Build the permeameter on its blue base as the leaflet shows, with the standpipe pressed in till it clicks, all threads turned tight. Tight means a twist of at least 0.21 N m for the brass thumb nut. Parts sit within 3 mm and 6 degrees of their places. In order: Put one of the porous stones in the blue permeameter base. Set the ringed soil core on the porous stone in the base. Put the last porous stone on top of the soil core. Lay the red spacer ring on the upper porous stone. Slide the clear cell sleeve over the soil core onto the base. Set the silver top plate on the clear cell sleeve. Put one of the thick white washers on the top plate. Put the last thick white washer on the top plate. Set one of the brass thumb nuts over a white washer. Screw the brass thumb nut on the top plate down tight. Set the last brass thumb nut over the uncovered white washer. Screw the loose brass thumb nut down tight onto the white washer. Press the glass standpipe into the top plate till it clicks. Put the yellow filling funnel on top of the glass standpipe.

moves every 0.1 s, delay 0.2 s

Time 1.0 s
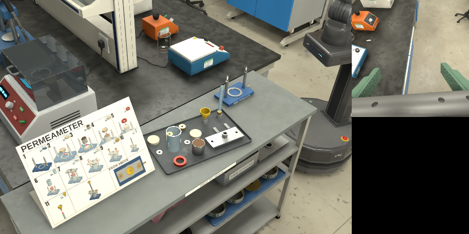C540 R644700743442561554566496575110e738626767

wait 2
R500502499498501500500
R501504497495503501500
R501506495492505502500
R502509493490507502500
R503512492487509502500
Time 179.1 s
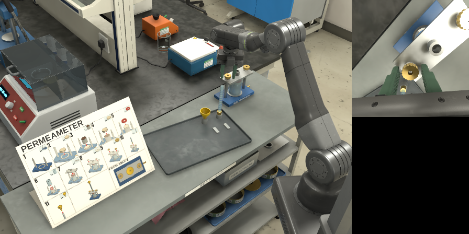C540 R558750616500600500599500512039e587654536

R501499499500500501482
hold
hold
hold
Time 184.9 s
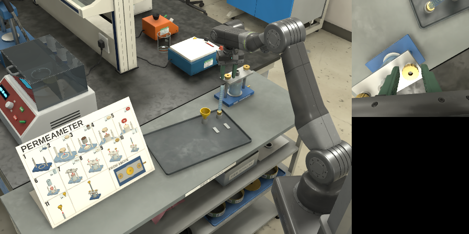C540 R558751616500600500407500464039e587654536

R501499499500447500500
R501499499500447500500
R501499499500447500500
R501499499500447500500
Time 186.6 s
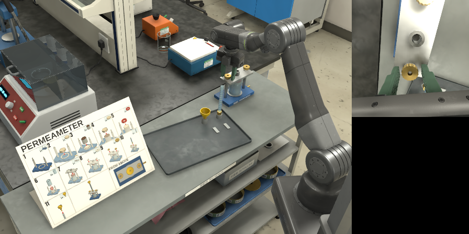C540 R558751616500600500581500441031e587654536

R501499499500504500500
R501499499500521500500
R501499499500540500500
R501499499500549500500
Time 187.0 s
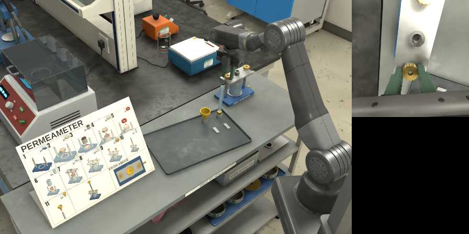C540 R558751616500600500577500437027e587654536

R501499499500550500500
R501499499500550500500
R501499499500551500500
R501499499500551500500
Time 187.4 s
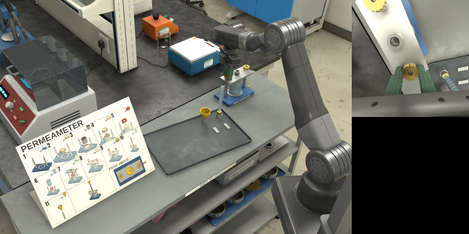C540 R558751616500600500517500402027e587654536

R501499499500550500500
R501499499500550500500
R501499499500551500500
R501499499500551500500
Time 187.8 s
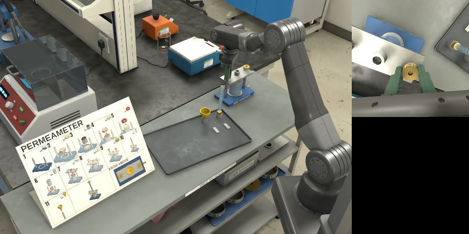C540 R558751616500600500446500416027e587654536

R501499499500551501500
R502499499500551501500
R502499499500550500500
R501499499500550500500
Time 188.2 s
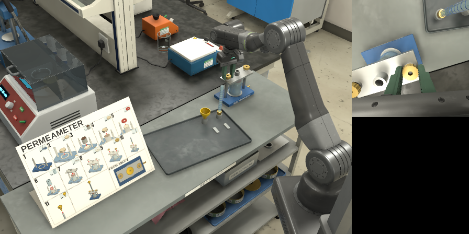C540 R558751616500600500403500476027e587654536

R501499499500551501500
R501499499500551501500
R502499499500550500500
R502499499500544500500
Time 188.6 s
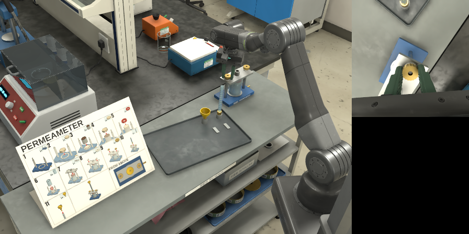C540 R558751616500600500413500549027e587654536

R502499499500537500500
R502499499500533500500
R501499499500530500500
R501499498500528500500
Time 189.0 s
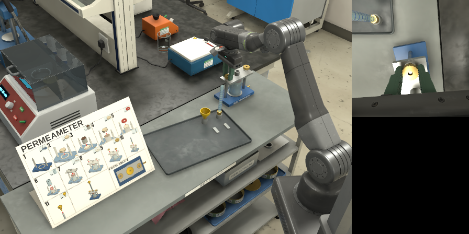C540 R558751616500600500455500589027e587654536

R501499499500525500500
R501499499500516500500
hold
hold
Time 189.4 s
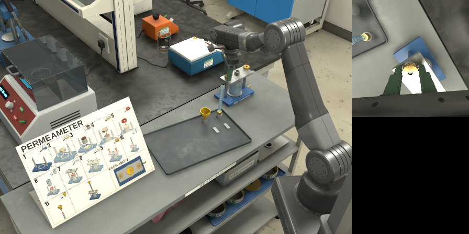C540 R558751616500600500490500600029e587654537

R501499499501501500513
hold
hold
hold
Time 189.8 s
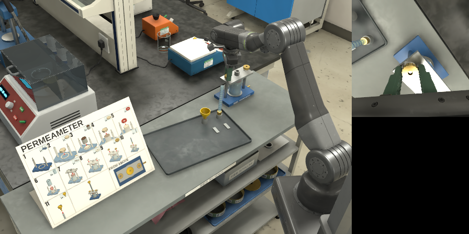C540 R558751616500600500493500600029e587654536

R501497499
R501489499500500501500
R502481497500500502500
R504480486501503506500
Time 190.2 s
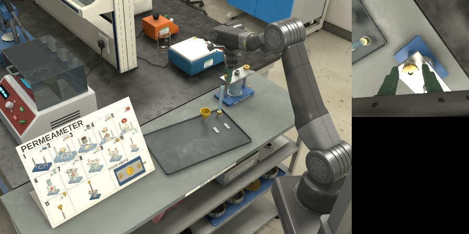C540 R558750616500600500493500600042e587653536

R507484476502505511500
R509490469502507515500
R509496468502507517492
R508500468502507517500
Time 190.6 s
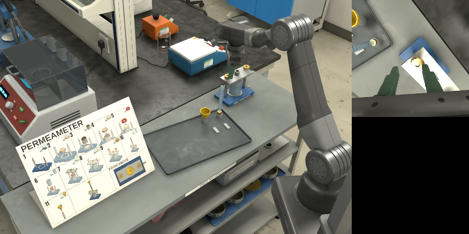C540 R559743609489599503498497600042e595643527

R506502469502507516500
R504506472502508516500
R501510474502508516500
R497515476502507517500
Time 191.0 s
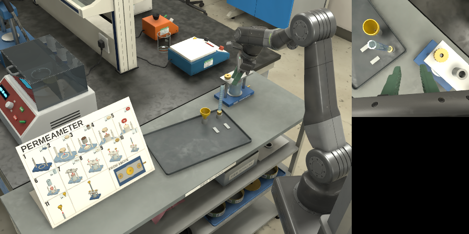C540 R562744596465593508510495599034e604635516

R494519478502507517500
R492523482502507516500
R491526484502507516500
R492527487502507516500
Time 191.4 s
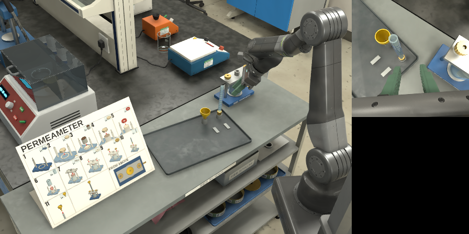C540 R560751586445582516523496597034e607634515

R494526491502507516500
R496520495502505513500
R498514498501503509500
R499507499
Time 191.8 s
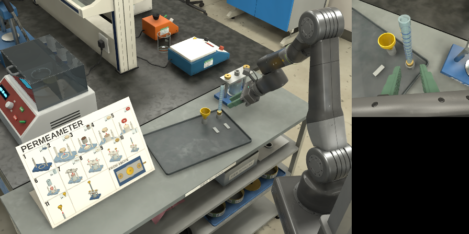C540 R557763582430567526533499594034e608640526

R500502500500501502500
R500499499
hold
R499500499
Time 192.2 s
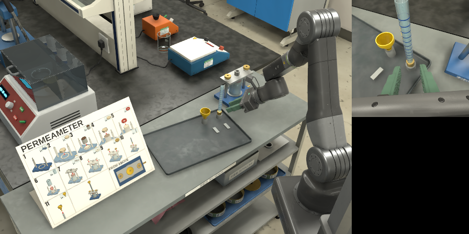C540 R557766582427563528536500593034e609642530

R494503501
R488506504
R483509506
R482509506
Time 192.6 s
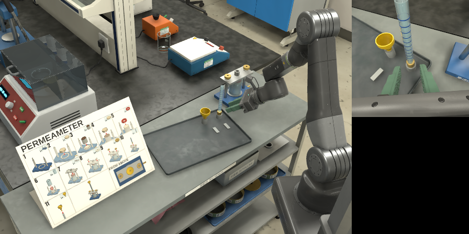C540 R555767582427563527535500593034e607643531

R485508504
R489505503
R495502501
R499500500
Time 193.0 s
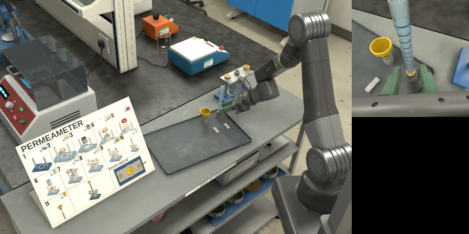C540 R548771585427563527535500594034e602647535

hold
hold
R500499499500499500466
hold
hold
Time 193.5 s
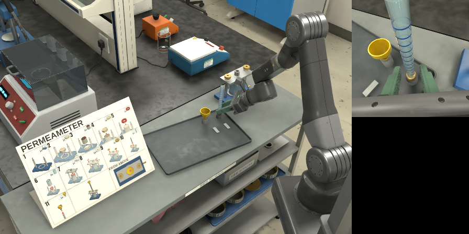C540 R547771585427563527535500594034e602647535

hold
hold
hold
R501497500
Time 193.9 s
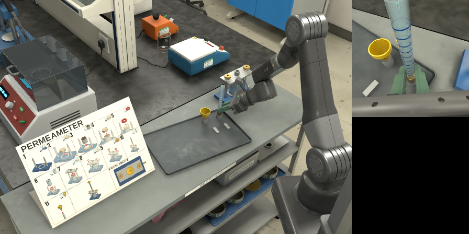C540 R547771585427563527535500594014e602647535

R501489500
R501479500
R504470503501502500500
R508464509501503500500
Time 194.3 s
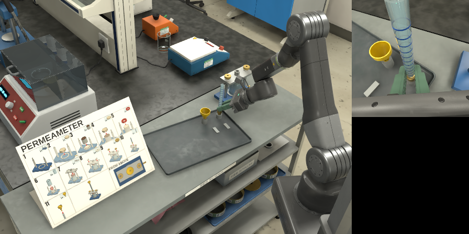C540 R547767586427563527535501594014e603644532

R514461518500506500500
R520460527500508500500
R523460531500509500500
R523461532500509500500
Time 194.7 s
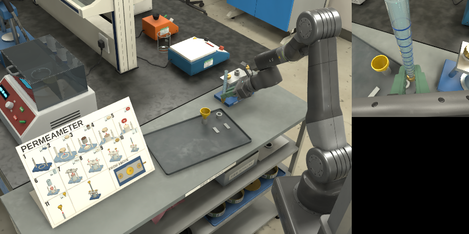C540 R552751593429563533542500591014e608637521

R524463533500510500500
R525467535501511500500
R528476538501511500500
R528487539500511500500
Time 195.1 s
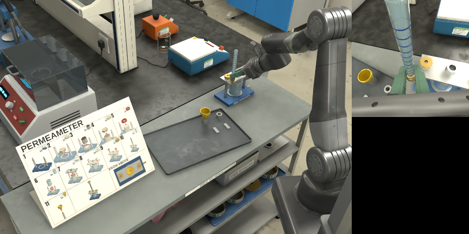C540 R563736608435563543555500584014e613633516

R523498532500509500500
R515504521501506500500
R508505509
hold
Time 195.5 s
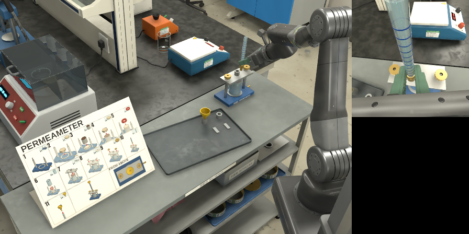C540 R572734622441563550565500576014e614635520

R500499499500500500500
hold
hold
hold
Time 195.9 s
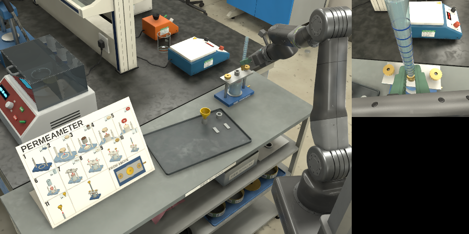C540 R573734623441563551565500576014e614636521

hold
hold
R500499498
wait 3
R493500505
R486501511
R487507510
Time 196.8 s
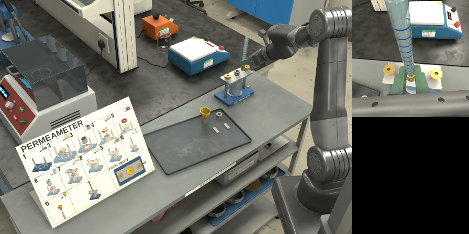C540 R573734623441563551565500576014e614636522

R493510505
R498510501
R500508499
R501507498
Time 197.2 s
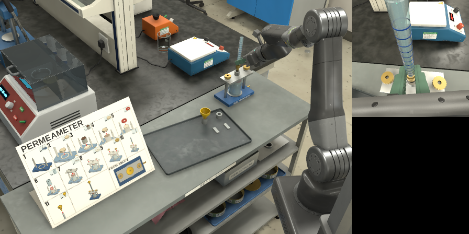C540 R568738626441563551565500576014e611639526

R500508499
hold
R500501499
hold
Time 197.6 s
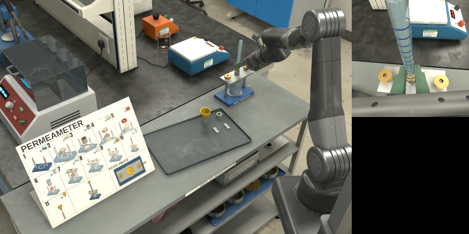C540 R568741626441563551565500576014e611640528

hold
R500501499
R499503500
R499505500
R499507500
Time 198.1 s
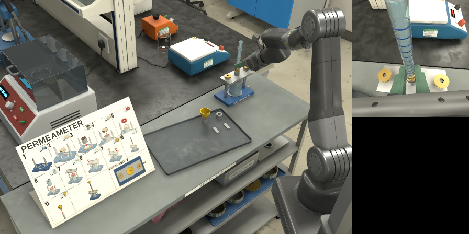C540 R568741626441562551565500576014e611640528

R499509500
R498510500
R498511501
hold
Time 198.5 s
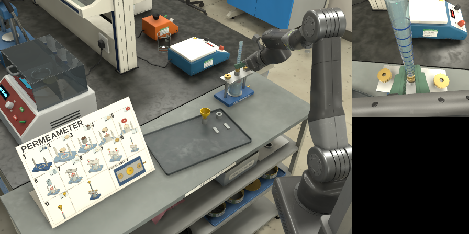C540 R568741626441562552565500576014e611640528

R498512501
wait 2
R498509500
R498506500
R499502500
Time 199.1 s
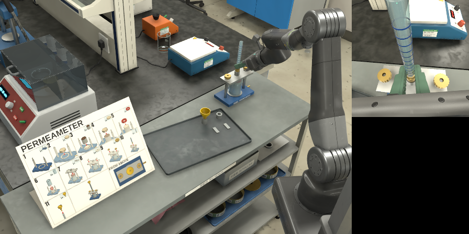C540 R568741626441562552565500576014e611640528

R499500499
R499498499
R499497499
hold
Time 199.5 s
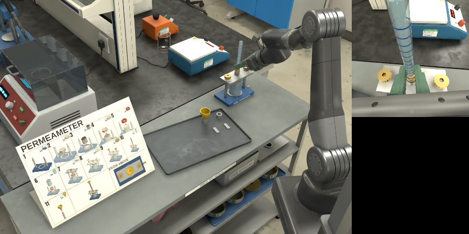C540 R568741626441562551565500576014e612640528

hold
hold
R499498499
R499499499499500500510
R499499499499500500509
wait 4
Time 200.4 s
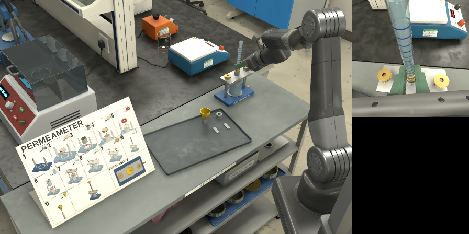C540 R568741626441562551566500576023e611640528

R502499498
R507495494
R514490488
R519486481
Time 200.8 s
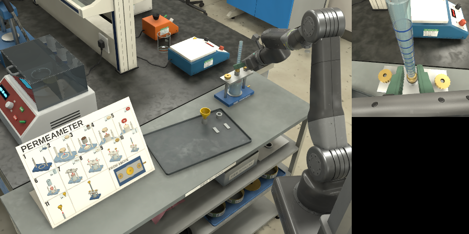C540 R568741626441563551565501576023e612639527

R518487475500498500500
R500498468500494499500
R481510463499491497500
R469517462499489497500
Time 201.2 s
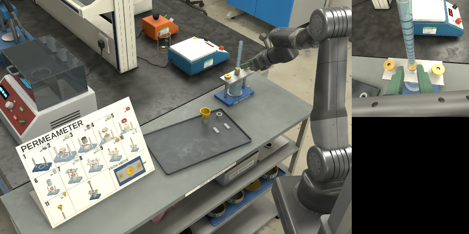C540 R575736617440562550564500577023e616635519

R466518462499488497540
R466519461498487497540
R467519461498487498540
R467519462499488498540
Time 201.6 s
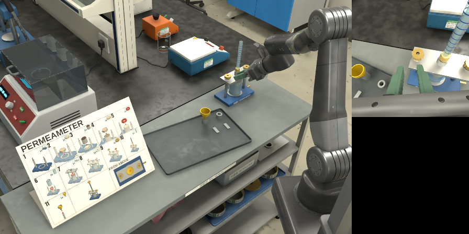C540 R562744601436566539551499586023e610634517

R468519462499488497538
R468519462498488497500
R470517464498489498500
R477513472499491499500
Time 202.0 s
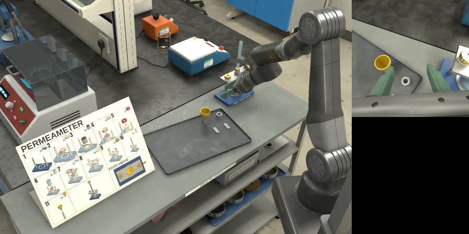C540 R547752585433570525534499594064e603636517

R485509481499494499500
R493504490
R499500496500499500500
R501499499
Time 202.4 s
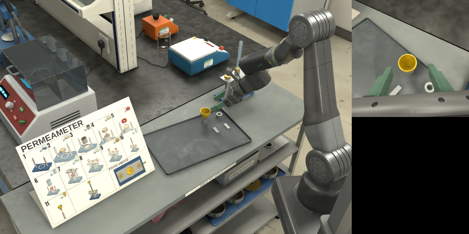C540 R538758575432571516523500597064e598637517

hold
hold
hold
hold
hold
